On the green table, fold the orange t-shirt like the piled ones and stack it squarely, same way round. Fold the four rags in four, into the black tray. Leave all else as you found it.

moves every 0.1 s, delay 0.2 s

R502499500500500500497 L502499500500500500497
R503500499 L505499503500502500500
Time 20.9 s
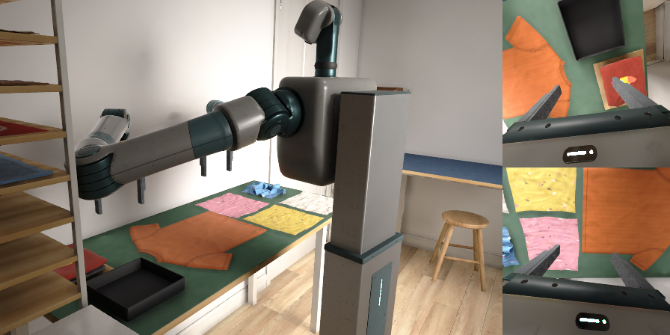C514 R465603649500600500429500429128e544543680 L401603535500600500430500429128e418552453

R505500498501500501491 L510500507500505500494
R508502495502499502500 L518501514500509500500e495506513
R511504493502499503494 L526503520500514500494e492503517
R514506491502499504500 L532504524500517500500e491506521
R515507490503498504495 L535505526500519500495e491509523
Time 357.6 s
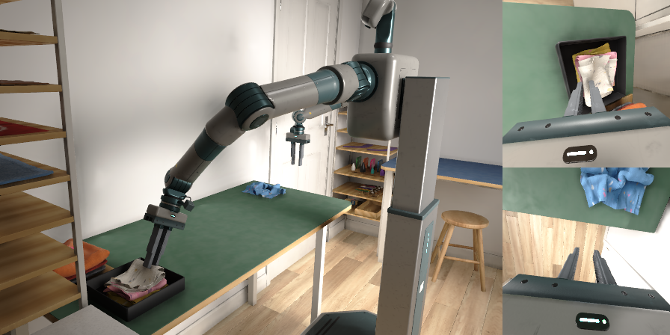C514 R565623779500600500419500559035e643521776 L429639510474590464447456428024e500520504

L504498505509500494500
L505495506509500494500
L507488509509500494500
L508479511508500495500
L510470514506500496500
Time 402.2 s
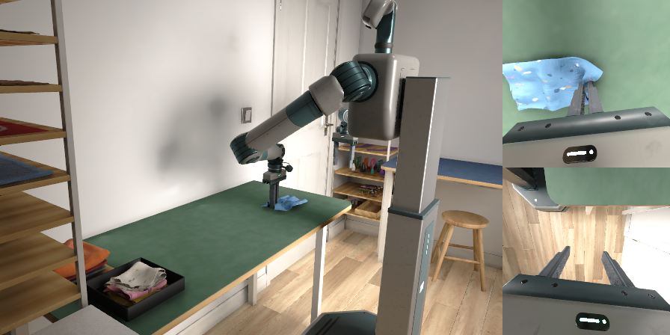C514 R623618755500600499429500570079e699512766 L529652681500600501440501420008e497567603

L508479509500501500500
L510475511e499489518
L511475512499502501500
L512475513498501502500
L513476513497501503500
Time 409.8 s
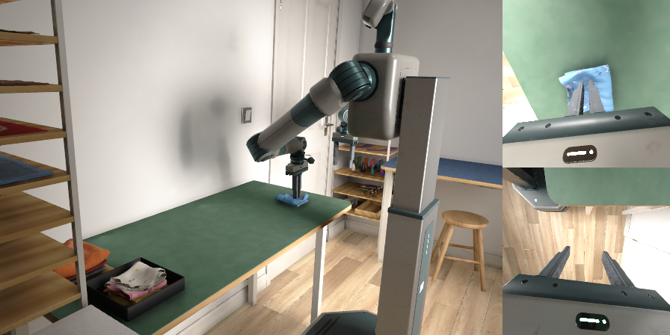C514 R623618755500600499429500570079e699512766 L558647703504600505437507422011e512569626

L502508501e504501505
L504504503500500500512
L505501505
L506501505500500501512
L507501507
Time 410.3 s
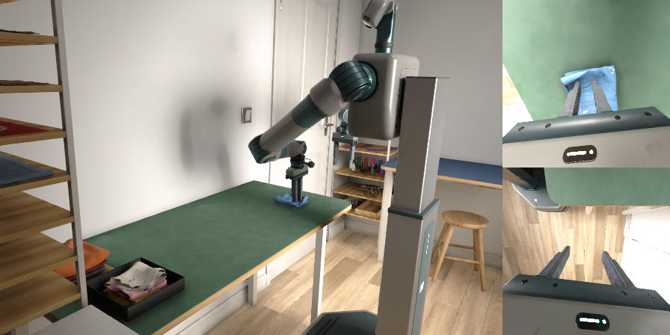C514 R623618755500600499429500570079e699512766 L558651703504600505437507422028e514571627

L506501506499500501512
L507501508
L506501507499500500512
L507501507
L506501506500500500511
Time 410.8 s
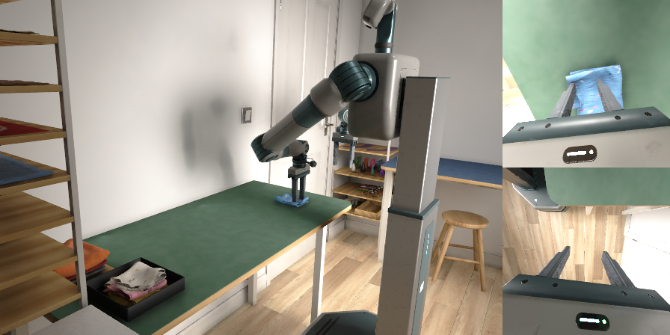C514 R623618755500600499429500570079e699512766 L561651706503600504437505422063e516570630

L507500507
L506500507500500500512
L507500508
L507500507
hold
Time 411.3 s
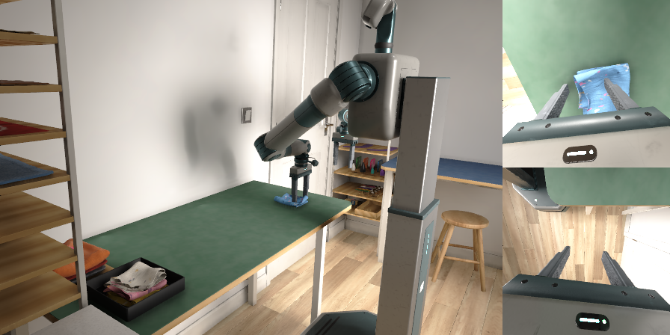C514 R623618755500600499429500570079e699512766 L563651709502600502437503422088e519570634

hold
hold
hold
L501492500
L501484500501500500497
L501474500
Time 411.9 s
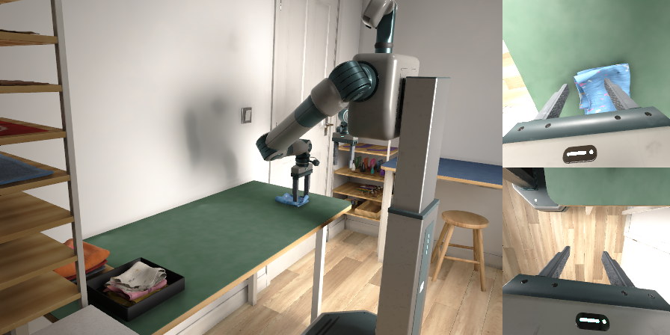C514 R623618755500600499429500570079e699512766 L564651711502600502437503422088e521570636

L500469498500499500490e490486504
L498471496501499499500
L494477494501499499489
L488483489501498499500
L482488484501498499490
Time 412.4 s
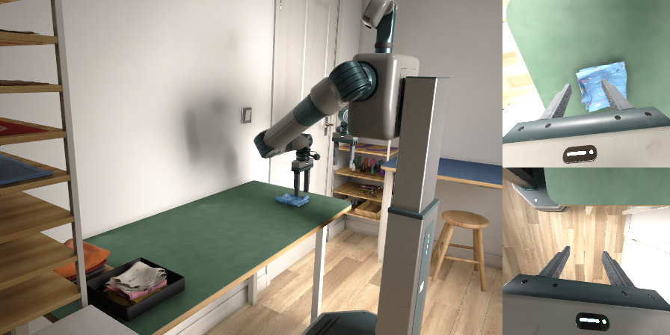C514 R623618756499600499429500570079e699512766 L564643711502600503437504422075e519567636

L474490478502498499500
L467492473502498499492
L464494471
L465496472501498499496
L470497476501499499500e478495471
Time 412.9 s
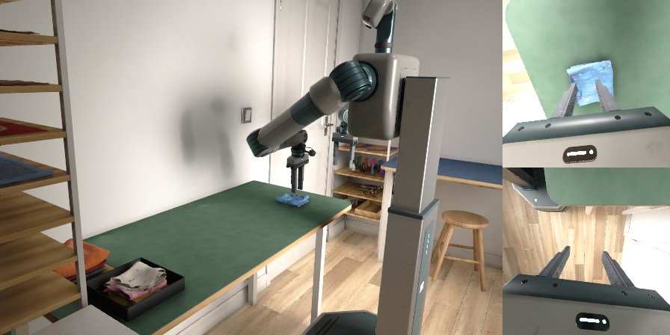C514 R623618756499600499429500570079e699512766 L557638705503600505439506421046e511565629

L476498480e482495477
L484499486
hold
hold
hold
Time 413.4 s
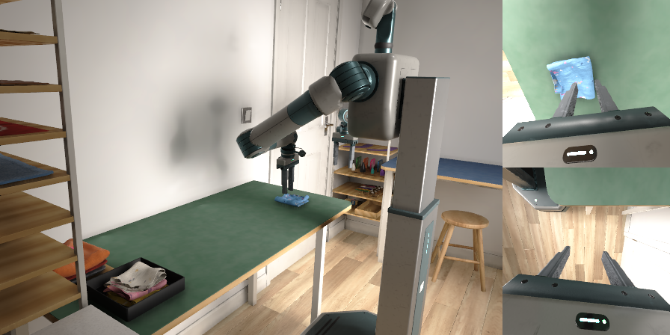C514 R623618755500600499429500570079e699512766 L545637697504600507441508420042e502564618

hold
L500503499
L501508499
L501515499
L502521499
L501524499
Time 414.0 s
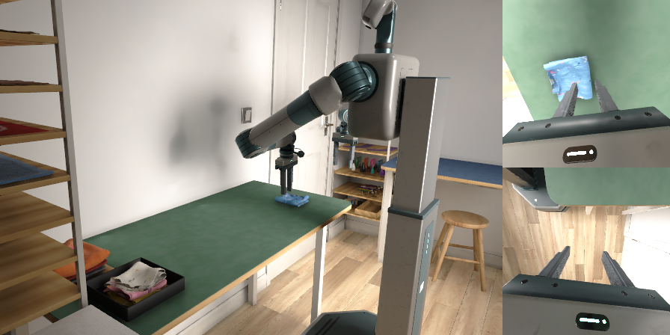C514 R623618755500600499429500570079e699512766 L545638696504600506441508420042e502564617

L501526499
L501524499
L501521499
L500517499
L500513499
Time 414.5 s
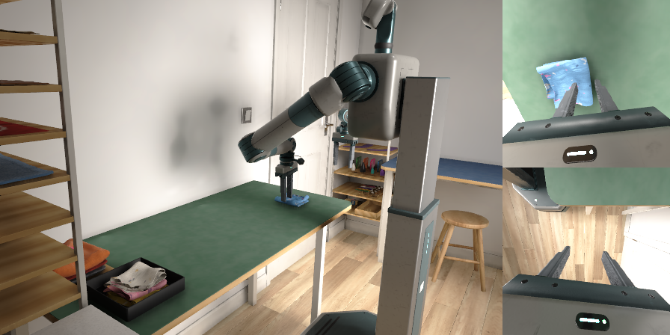C514 R623618755500600499429500570079e699512766 L545647696505600506441508420042e504568616

hold
hold
hold
hold
L501501500501500499494
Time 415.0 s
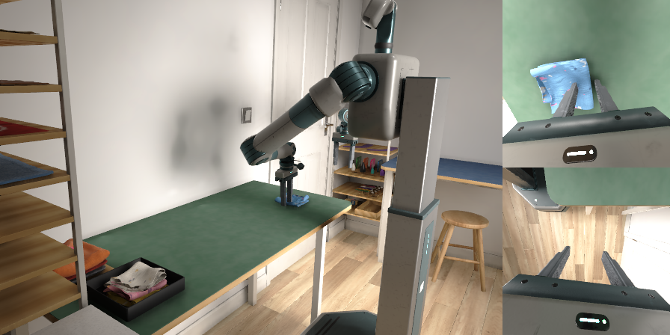C514 R623618755499600499429500570079e699512766 L545651696504600506441508420042e506570616

L502501501502500498488
L503501502503500498500
L503501503504500498493
L504501504504500497500
L504501505504500497494
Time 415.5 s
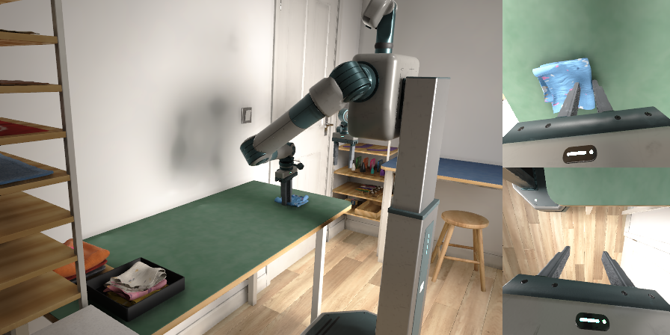C514 R623618755500600499429500570079e699512766 L545651697506600508441510420024e506571616

L505501506504500497500
L505501505504500497492e500501497
L505501506505500497500e500501496
L504500505505500497494
L504500505505500497494
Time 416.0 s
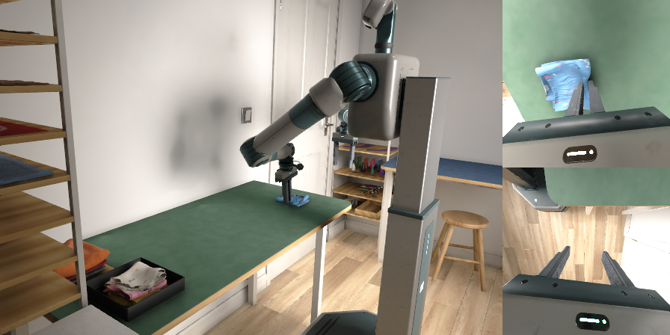C514 R623618755500600499429500570079e699512766 L547651698509599512441515420012e506572614

L504500504504500497495
L503501503503500498495
L503501502502500499495
hold
hold
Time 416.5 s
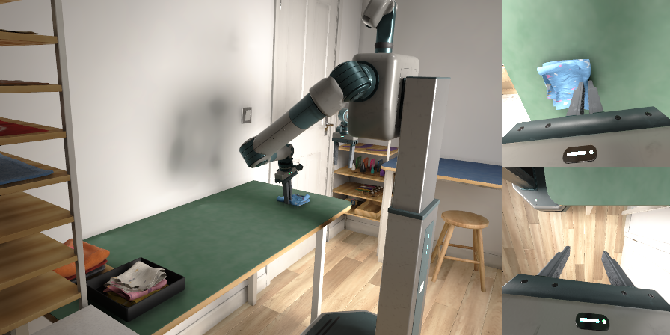C514 R623618755500600499429500570079e699512766 L547651700512598516442520421009e506572612

hold
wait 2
L501493499502500499500
L499484497503500498500
L496471493504500497500
L493460489504500497500
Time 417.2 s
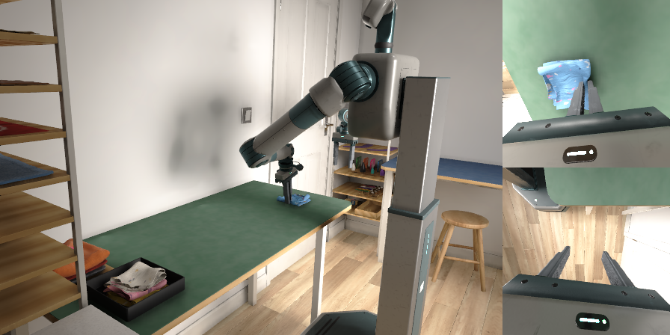C514 R623618755500600499429500570079e699512766 L548651700512598517442521421009e506572612

L491454485
L489452482502500498500e477479483
L487452479e476476482
L485452477501500499500e476475480
L484455474501500499500e477476477
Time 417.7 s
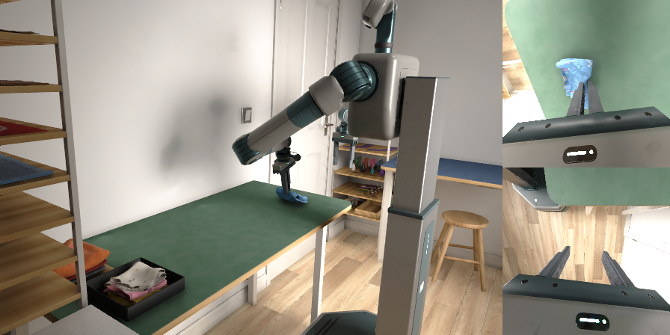C514 R623618755500600499429500570079e699512766 L545636696515597521443526422009e499568606

L482460472
L481466470
L480471467
L479475464
L477477462
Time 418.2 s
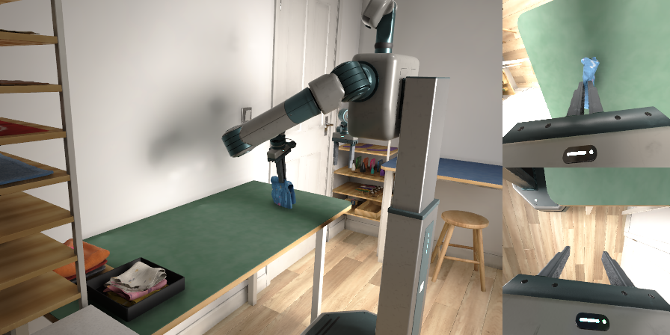C514 R623618755500600499429500570079e699512766 L538620687516596522443527423009e490559597

L476480459
L475482456
L474484454
L473485453
L473487453e493478447
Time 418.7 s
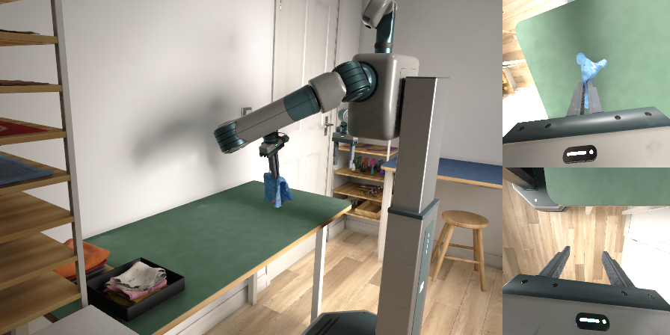C514 R623618755499600499429500570079e699512766 L528612672516596522443528423009e484552581

L473489453
L474491454
L475492454
L476493454
L477494453
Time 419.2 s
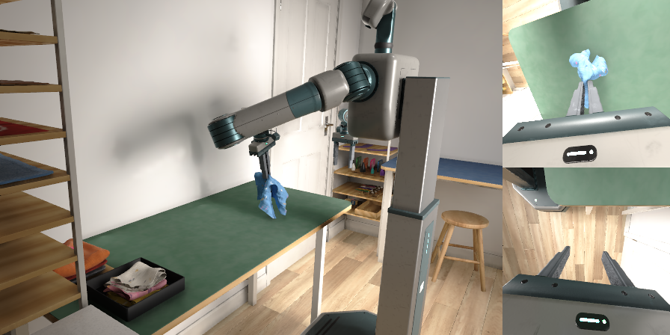C514 R623618755499600499429500570079e699512766 L518608655516596522443527423009e481545561

L477495452
L477495452
L477495452499500500500
L478496452
L478496452
